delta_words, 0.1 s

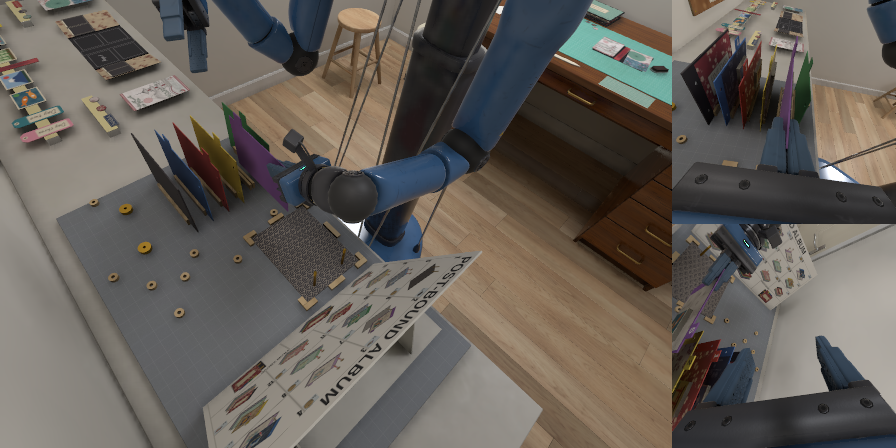R -219 306 543, 16 45 -88, -10 -88 -47, 75. L -77 489 461, -60 46 65, 74 0 68, 6. Base. Camera 670, 7 82 57, 100 -8 0

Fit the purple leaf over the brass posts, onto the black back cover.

R right 2 down 1 near 2 tipaway 0 L right 31 up 13 near 35 tipaway 1 ccw 2 tipright 1 close 6 B500500500
